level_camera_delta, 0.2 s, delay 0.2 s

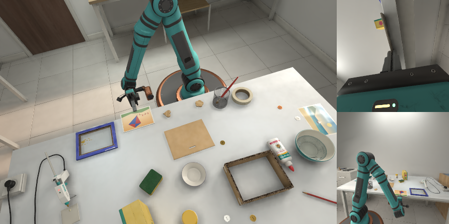R -287 889 630, 29 0 -96, 0 100 0, 2. Base. Camera 890, -8 82 56, 99 10 0

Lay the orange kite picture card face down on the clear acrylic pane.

R499483500500500501498 B500500500
